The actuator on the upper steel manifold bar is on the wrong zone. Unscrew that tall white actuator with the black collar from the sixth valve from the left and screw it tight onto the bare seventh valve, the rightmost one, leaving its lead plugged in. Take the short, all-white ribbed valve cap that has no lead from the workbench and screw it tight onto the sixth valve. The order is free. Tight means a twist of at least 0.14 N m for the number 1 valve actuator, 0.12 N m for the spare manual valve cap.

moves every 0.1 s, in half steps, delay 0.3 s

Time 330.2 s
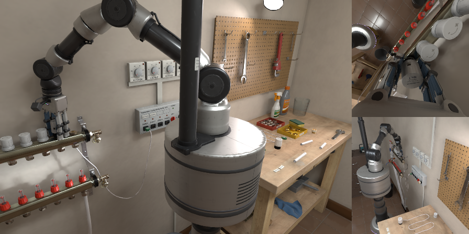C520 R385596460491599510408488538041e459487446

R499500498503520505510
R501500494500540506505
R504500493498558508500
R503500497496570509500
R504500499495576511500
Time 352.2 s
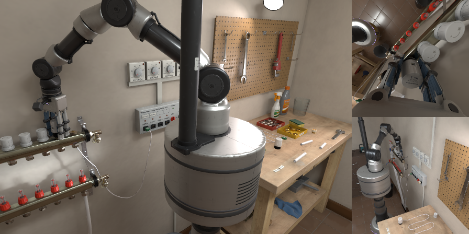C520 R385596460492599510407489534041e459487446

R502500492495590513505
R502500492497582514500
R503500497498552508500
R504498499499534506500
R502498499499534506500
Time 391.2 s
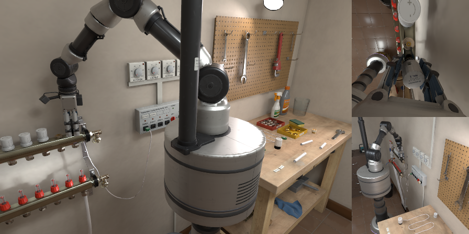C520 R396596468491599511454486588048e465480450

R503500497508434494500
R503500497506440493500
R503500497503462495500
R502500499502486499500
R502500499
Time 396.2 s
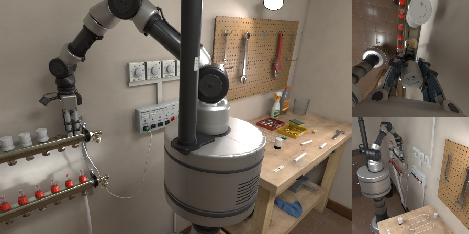C520 R396596468493599510448488585041e464481450

hold
R502500500503500503500
hold
hold
R502500500503490503510
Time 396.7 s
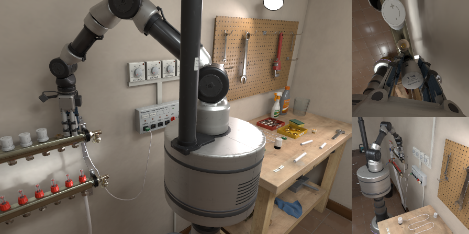C520 R396596468492599510482488598041e464481450

R505500497507450498505
R507500496512412493500
R503498497510410492500
R501498494508426492500
R503498497508438494500
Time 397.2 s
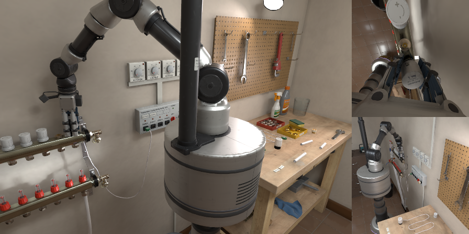C520 R396596468492599510476488596044e464481450

R501498496506440493500
R503498497506440493500
R503498497506444493500
R503500497505464497500
hold
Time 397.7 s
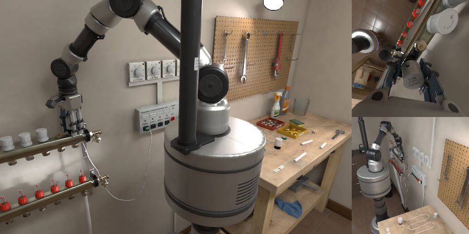C520 R396596468491599511419486556048e465480450

hold
hold
R502500499
R500500500500500500490
R499500504
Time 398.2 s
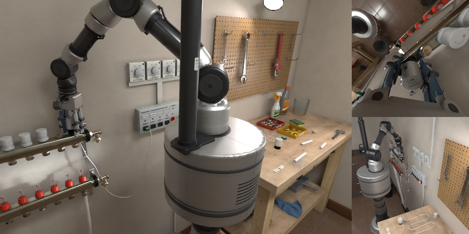C520 R396596467491599512405488528047e465480449

R497500503500518502500
R501500502494556507500
R500500502493586513500
R501500502492598515494
R501500502494600517500
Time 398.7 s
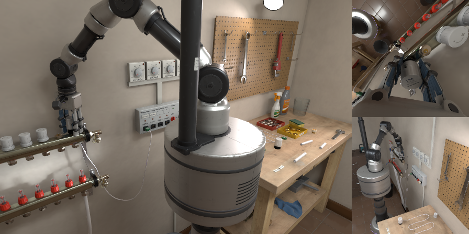C520 R396596468491599512405488529043e464481450

R501500502494600517500
R501500502496582516500
R503500503499544510500
hold
R504500501
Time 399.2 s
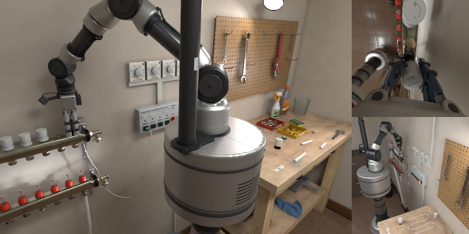C520 R396596468494599510463488592042e464481450

hold
hold
hold
hold
hold
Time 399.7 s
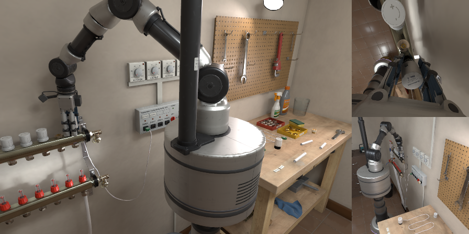C520 R395596468493599510482488598041e464481450

R507500498506452500510
R507500496510408494504
R507500496512408493500
R501500496510426494500
R501500496508436494500
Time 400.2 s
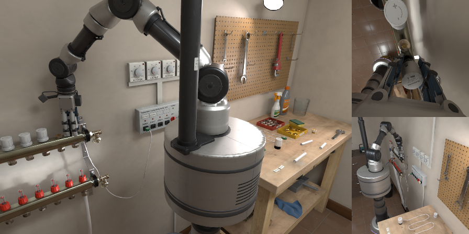C520 R396596468492599510469488594043e464481450

R503500497508438494500
R503500497508440494500
R503500497506444493500
R503500497503464495500
R503500497502486499500
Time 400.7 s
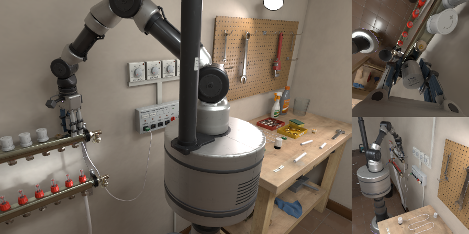C520 R396596468491599511415486552047e465480450

hold
hold
R502500499
R502500499500500500490
R500500502
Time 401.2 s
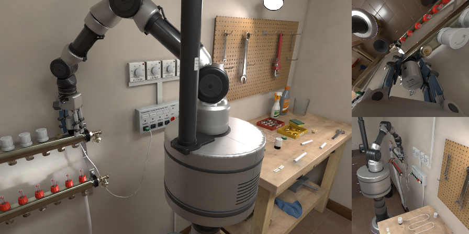C520 R396596467491599512404488527047e465480449

R499500506500508502500
R501500504497542505500
R501500504493578511500
R501500504492596515500
R501500504492600516500
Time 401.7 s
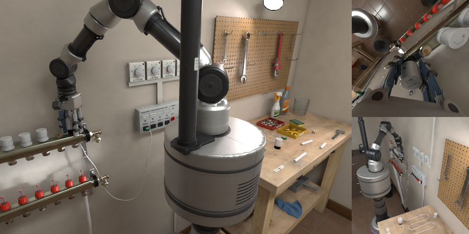C520 R396596468492599512404489527043e464481450

R501500504493600519500
R503500505496594517500
R503500503499562512500
hold
hold
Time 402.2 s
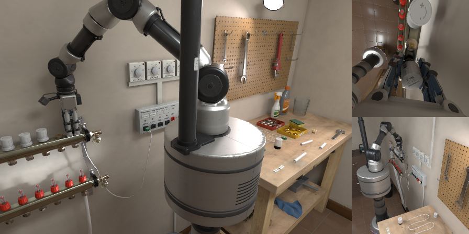C520 R395596468493599510455488589042e464482450

hold
hold
hold
hold
hold
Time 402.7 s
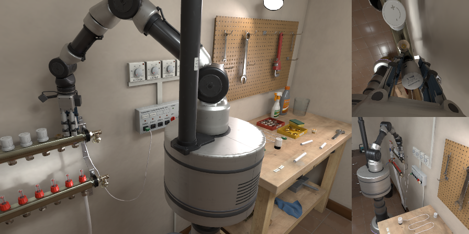C520 R395596468492599510481489598042e464481450

R508502500507454498510
R509502496512410493504
R509502496512412493500
R503500497509438496500
R503498497505454495500
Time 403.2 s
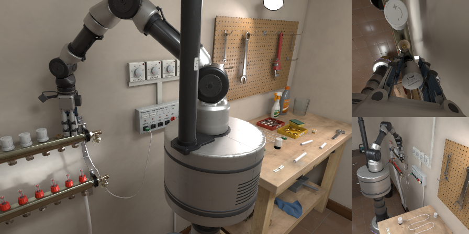C520 R395596468492599510470488595042e464481450

R503498497505454495500
R500498498508436494500
R498500500508422492500
R498500500506446493500
R500500500502478499500
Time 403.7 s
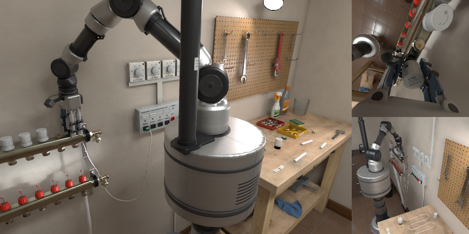C520 R396596468491599511422486561047e465480450

hold
hold
hold
R498500501500500500490
R498500501500506500500
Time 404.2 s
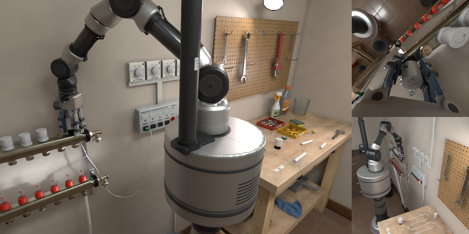C520 R396596468491599511404488527047e465480450

R500500502497540503500
R500500500494578509500
R500500502492596515500
R500500502494600517500
R500500502494600517500
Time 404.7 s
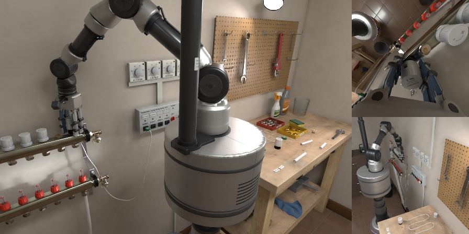C520 R396596468492599511408488538042e464481450

R501500502496592517500
R501500502498558514500
R502500500502522509500
R502500500503504505500
hold
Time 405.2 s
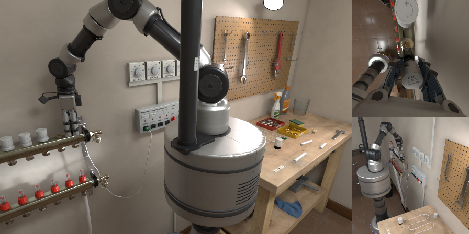C520 R396596468494599510464488593042e464482450

hold
R504500499507452498510
R507500496512408493504
R505500495512406493500
R501500496508424492500
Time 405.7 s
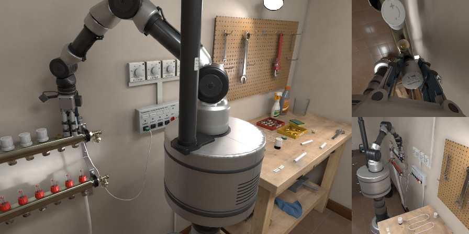C520 R396596468492599510482489598041e464481450

R501500494508436494500
R503500495508440494500
R503500497508440494500
R503498497506444493500
R503500497503464497500
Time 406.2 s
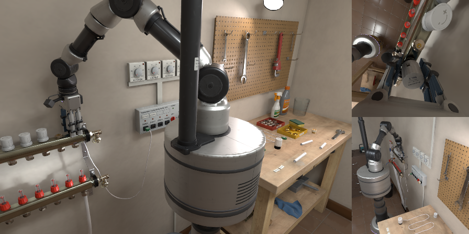C520 R396596468491599511425486565047e465480450

R503500497502486499500
hold
hold
hold
R501500502500500500491
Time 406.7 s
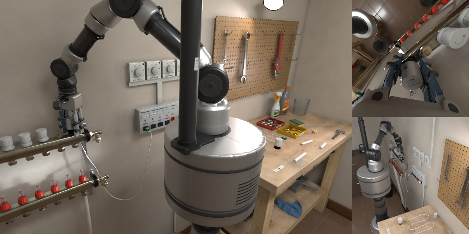C520 R396596467491599511404488527047e465480450

R499500506500508502500
R499500504497542505500
R501500504493576511500
R501500504492594515500
R501500504492600516494
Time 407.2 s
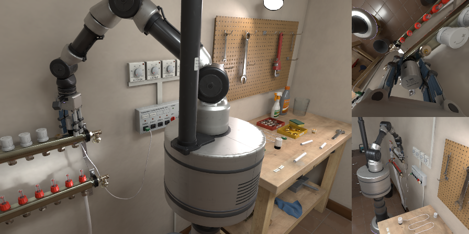C520 R396596468492599512405488529043e464481450

R501500502494602517500
R501500502496594517500
R501500502498562514500
R501500502502524509500
hold
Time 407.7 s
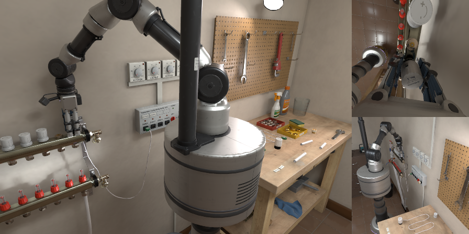C520 R396596468494599510455488589042e464482450

hold
hold
hold
hold
hold
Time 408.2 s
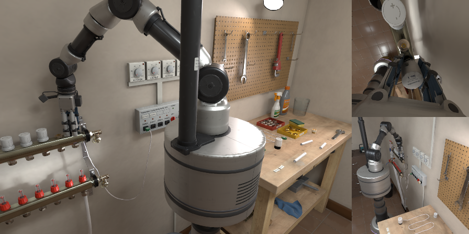C520 R396596468493599510481489598042e464481450

R504500499506454500510
R507500496510408494504
R505500495512406493500
R501500496510426492500
R501500494508440494500
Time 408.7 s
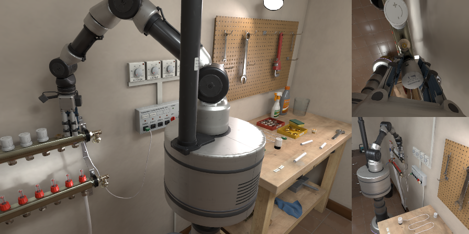C520 R396596468492599510470488595044e464481450

R501500494506442493500
R503500495506442493500
R503500497506446493500
R503500497503464497500
hold
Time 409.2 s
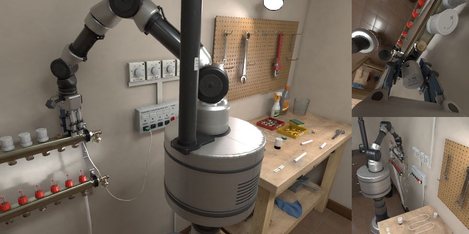C520 R396596468491599511415487552047e465480450

hold
hold
hold
R501500502500502500490
R499500506500508500500
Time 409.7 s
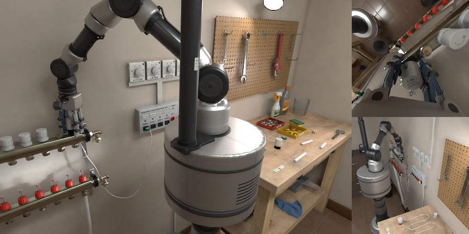C520 R396596467491599511404488526047e465480450

R499500506497542505500
R501502502493578511500
R500502502492598515500
R500500502492602516500
R500500502491604518500
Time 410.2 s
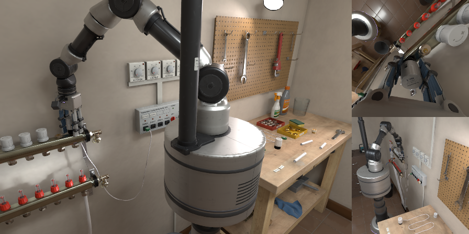C520 R396596468492599511408488537043e464481450

R496500499493598521500
R494500499498564516500
hold
R496500499503506503500
hold
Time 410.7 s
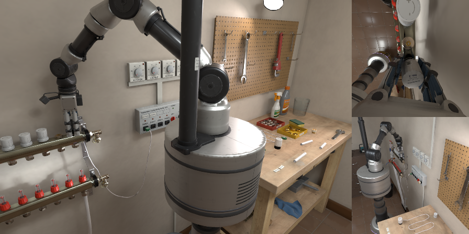C520 R396596468492599510471488595041e464481450

hold
hold
hold
hold
hold
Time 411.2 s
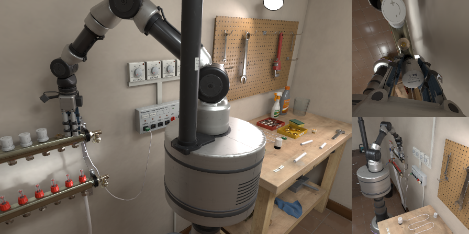C520 R396596468492599510482488598041e464481450

R499500498506472500510
R501500494509440496504
R501500494510418492500
R501498496511414490500
R501498496508442494500
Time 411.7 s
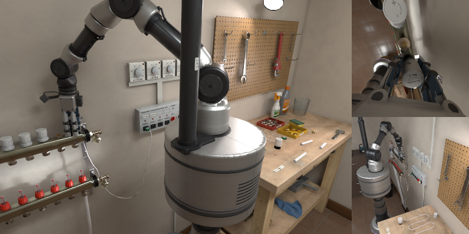C520 R396596468492599510480488597041e464481450

R501498494
hold
R503498495500500500500
hold
hold
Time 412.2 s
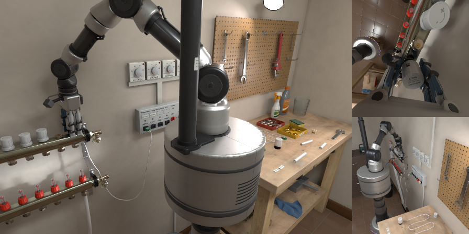C520 R396597468491599511428485568047e465481450

hold
R502498500506500501488
R500498502507504504500
R500498502502522507500
R500498500498544510500
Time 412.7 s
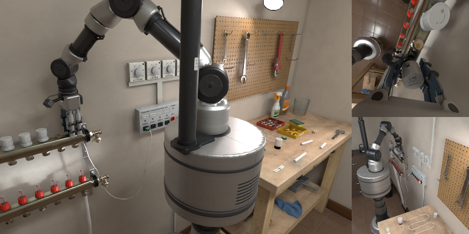C520 R396596468491599511428486568047e465481450

R499498498497556512500
R495498497499554512500
R491498496501536511500
hold
hold
